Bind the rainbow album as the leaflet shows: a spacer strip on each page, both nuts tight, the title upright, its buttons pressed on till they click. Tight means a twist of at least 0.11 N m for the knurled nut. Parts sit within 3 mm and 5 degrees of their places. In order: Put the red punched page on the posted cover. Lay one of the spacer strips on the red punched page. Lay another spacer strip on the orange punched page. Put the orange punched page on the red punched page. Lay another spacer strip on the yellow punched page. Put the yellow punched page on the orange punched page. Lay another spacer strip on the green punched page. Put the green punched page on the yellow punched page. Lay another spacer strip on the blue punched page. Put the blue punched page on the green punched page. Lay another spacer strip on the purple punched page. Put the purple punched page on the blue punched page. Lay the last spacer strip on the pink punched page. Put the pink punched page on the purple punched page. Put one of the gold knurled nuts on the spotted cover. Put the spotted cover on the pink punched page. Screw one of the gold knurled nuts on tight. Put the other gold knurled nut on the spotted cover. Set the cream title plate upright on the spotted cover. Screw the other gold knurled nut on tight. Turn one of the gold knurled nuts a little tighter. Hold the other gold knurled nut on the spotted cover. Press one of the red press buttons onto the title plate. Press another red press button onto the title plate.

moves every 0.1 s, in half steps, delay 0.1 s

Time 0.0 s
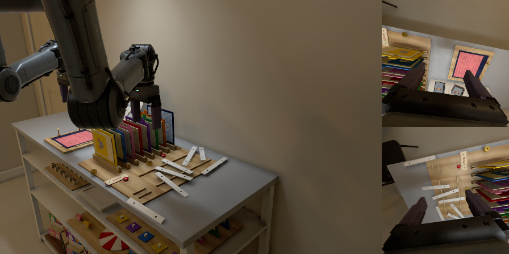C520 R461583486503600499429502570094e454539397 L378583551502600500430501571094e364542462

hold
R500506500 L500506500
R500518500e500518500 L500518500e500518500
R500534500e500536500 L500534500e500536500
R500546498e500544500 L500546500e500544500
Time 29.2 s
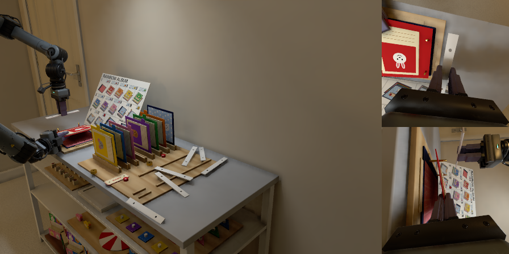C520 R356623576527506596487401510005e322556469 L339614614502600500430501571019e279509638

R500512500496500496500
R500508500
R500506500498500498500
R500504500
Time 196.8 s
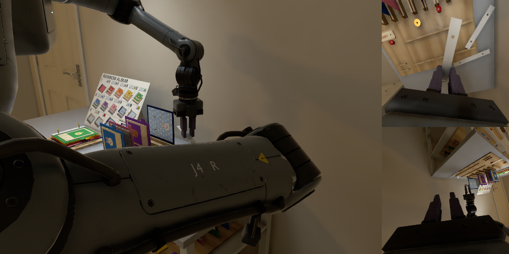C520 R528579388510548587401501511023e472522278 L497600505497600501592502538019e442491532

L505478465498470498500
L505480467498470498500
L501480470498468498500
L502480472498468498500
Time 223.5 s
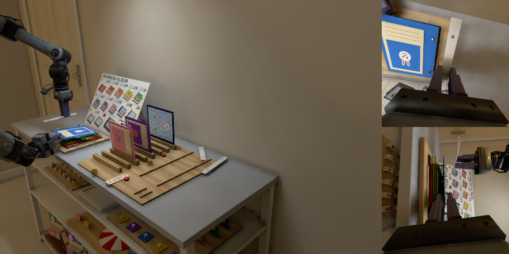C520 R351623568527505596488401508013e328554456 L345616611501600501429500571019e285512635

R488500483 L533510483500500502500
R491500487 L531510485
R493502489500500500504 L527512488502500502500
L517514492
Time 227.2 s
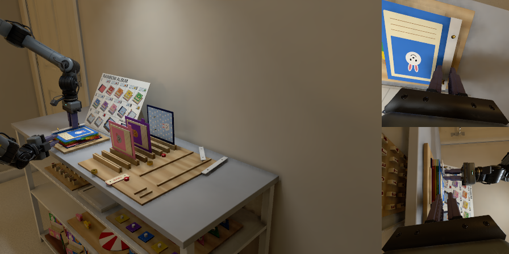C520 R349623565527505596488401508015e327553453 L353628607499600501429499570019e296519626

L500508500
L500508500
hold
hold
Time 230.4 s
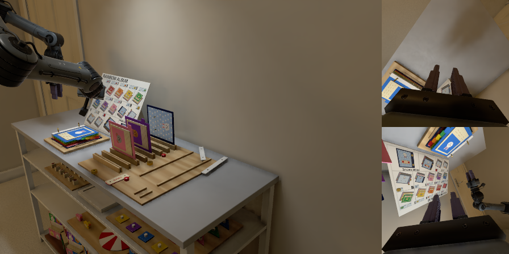C520 R399576558473539588404483479027e399522431 L321598647491599507530497595031e265489648

R543508510494486476500 L467480539498530502500
R535510507494490482500 L467480539500532502500
R527510506495492486500 L467482541500532504500
R518506504497494490500 L467482541500530504500
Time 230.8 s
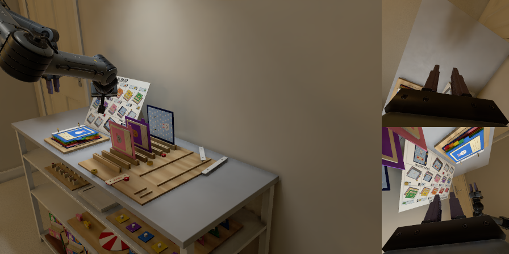C520 R407578560472546584405496470023e403521436 L314594655490599508550498587031e259486648

R510502503499496494500 L469482539500530504504e472476502
R502502502 L469482537500532504500
L467480539500532502500
L469480537500528502500
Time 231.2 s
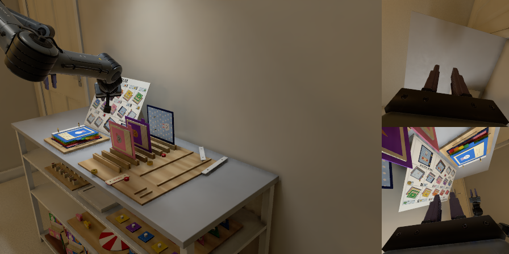C520 R410579561471548583406501467023e405521438 L307590664490599511569500572031e253481649

L473482532500526504503
L480486528500522502497
L484492521500516502500
L487496513500510502500
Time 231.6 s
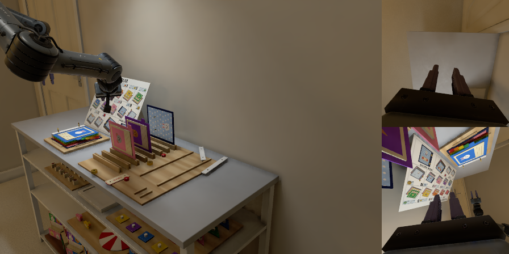C520 R410579561472548583406501467023e405521438 L301586672490599513583501555031e245478648

L493496509500506500500
hold
hold
L500500500
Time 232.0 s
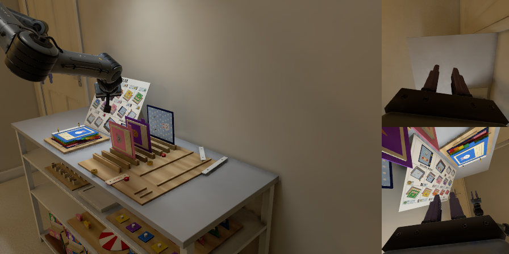C520 R410579561472548583406500467023e405521438 L300585673491599513586501552032e244478648

hold
B500499500
B500495500
R502500498 B499488500
B498480500
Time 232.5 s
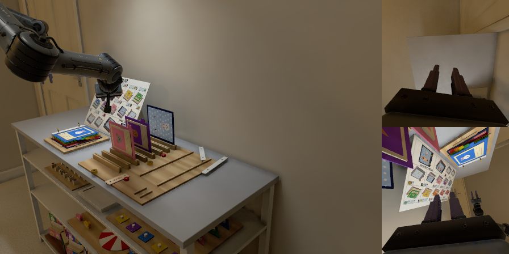C520 R412579559471548583406500467023e406521436 L301585672490599513585501552032e246478646

B498471500
B497463500
B497456500
B497450500
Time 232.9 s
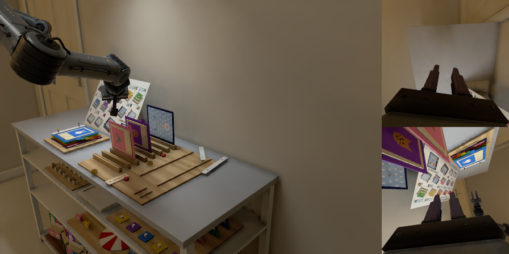C520 R422579547472548583406500467023e417521424 L311585660491599513585501552032e256478634

B496445500
B495440500
B495437500
B495435500
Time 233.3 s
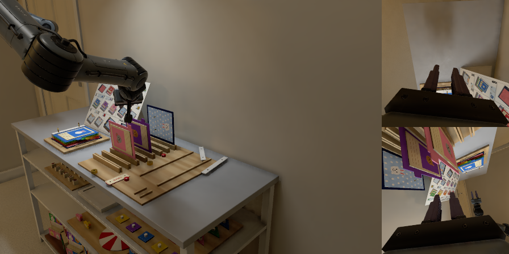C520 R440579527472548583406500467023e434521404 L329585639491599513585501552032e274478614

B495433500
B495432500
B495432500
B496434500
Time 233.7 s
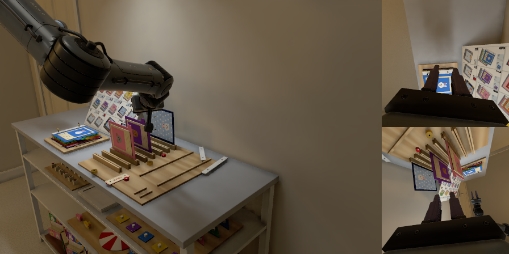C520 R460579504472548583406501467023e454521381 L349585616491599513585501552032e294478591

B496437500
B496441499
B496446499
B496452500
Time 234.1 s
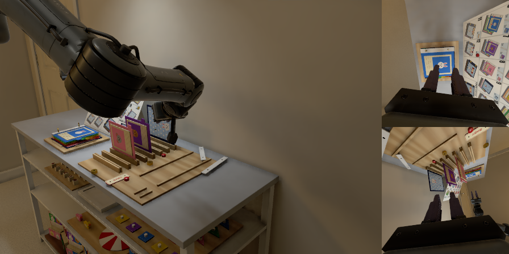C520 R478579483472548583405500467023e472521361 L367585596491599513586501552032e312478571

B497458500
B497464500
B498472500
B499480500
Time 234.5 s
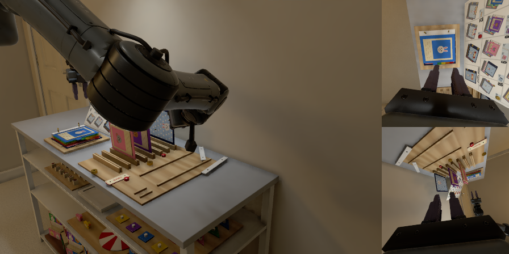C520 R489579471472548583405501467023e483521348 L378585584491599513586501552032e323478559

B499489500
B500495499
B503493491
R500500502 B507484477
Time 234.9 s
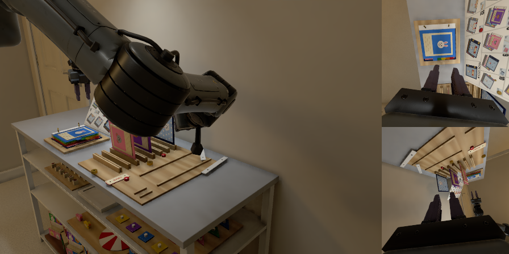C520 R491579468472548583405500468023e485521344 L382585582490599513586502551032e327478557

B510473462
B513463450
B516456442
B517452435
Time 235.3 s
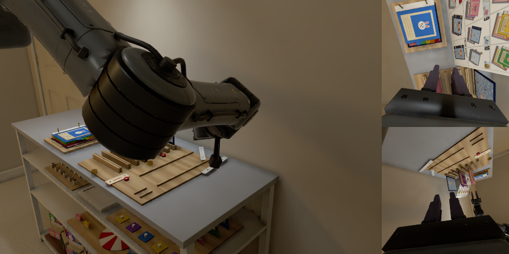C520 R512579443485548586402500483023e487521322 L420585572493599514593501538032e362478555

B518449430
B518448429
B517450432
B516454437
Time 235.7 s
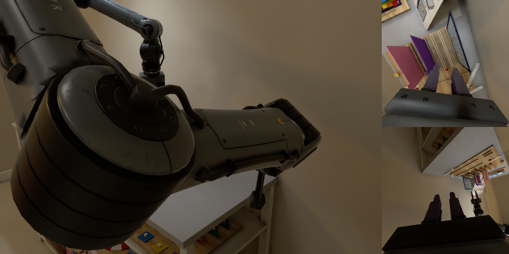C520 R535579401504548587400501504023e484521289 L473585547496599515599501517032e412478543

B514461445
B512468455
B509477468
B505487482
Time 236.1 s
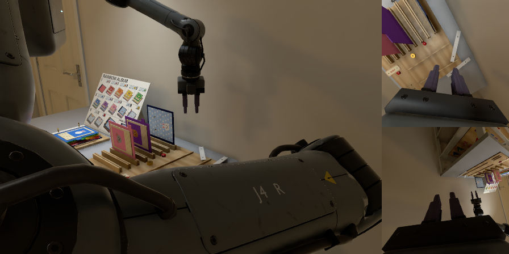C520 R544579371516548586402501518023e478521268 L504585524498599516600502503032e444478530

hold
hold
hold
hold
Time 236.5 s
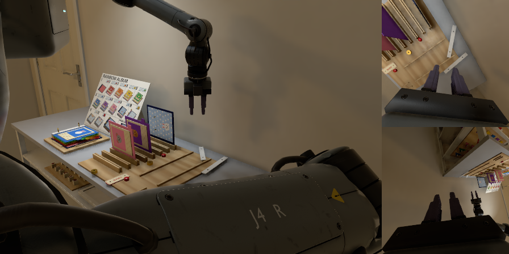C520 R544579370517548586402500519023e478521267 L505585523498599516600502502032e445478529

hold
hold
hold
L503522508498500500500
L506546518494500501503
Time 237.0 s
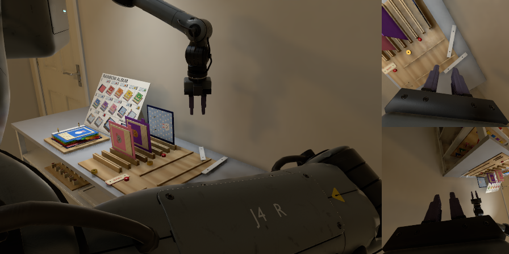C520 R544579370517548586402500519023e478521267 L506586523498599516600501502032e446479529

L506562524492500501500
L508570525492500499500
L508576525492500499500
L510578527492500499497
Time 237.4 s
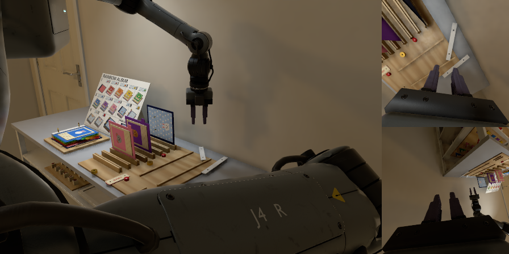C520 R545579370517548586402500519023e478521267 L507598528498599511600502502032e448484527

L510576525492500499496
L508572521494500499500
L506564518496500498500
L505556514498500498506
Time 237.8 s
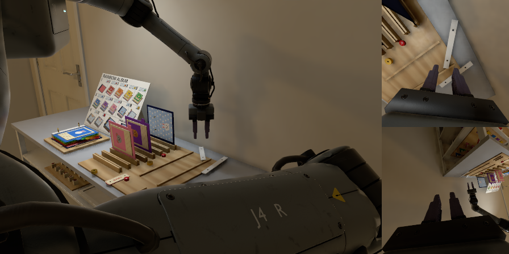C520 R545579370517548586402500520023e478521267 L509617534498600504600502502030e455497521

L505550512e526532474
L503546512500500500500
L505540510
L503532508
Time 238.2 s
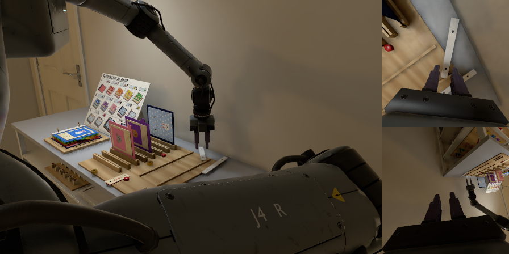C520 R545579370517548586402501519023e478521267 L510627536499600503600501502030e460503516

L503522506500500500503
L502512504
L500506500
L500502500502500500497
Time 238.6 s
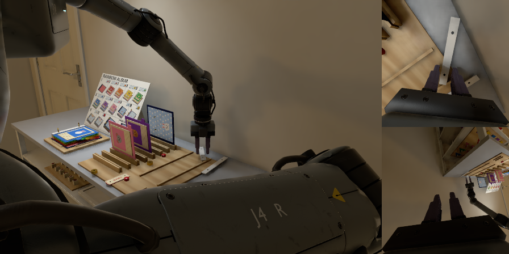C520 R545579370517548586402500519023e478521267 L511633537498600503600502502033e462508512

hold
hold
L500498500500500500506
hold
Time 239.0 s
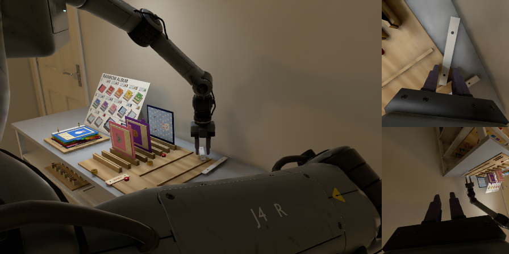C520 R545579370517548586402500519023e478521267 L511633537498600504600501502029e462508512

hold
hold
L500502502
L500506504498500498500
L501510506
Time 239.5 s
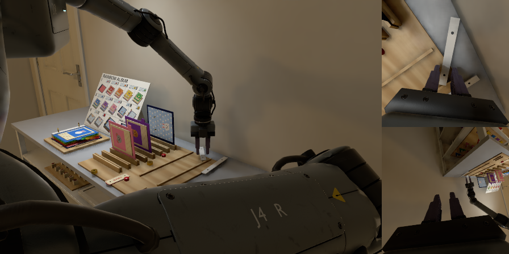C520 R545579370517548586402500519023e478521267 L511633538499600503600501502029e462508512

L501510506498500500500
L500508502498500500500
L500508502
L500508504
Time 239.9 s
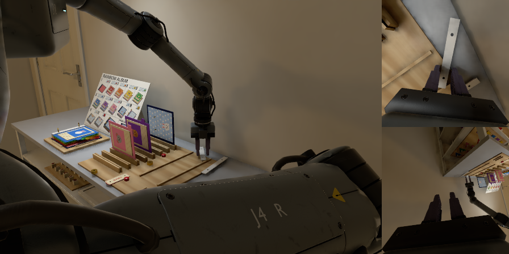C520 R545579370517548586402500519023e478521267 L511635539499600502600501502029e463511509

L500508500
L500506500
L500504500
L500502500
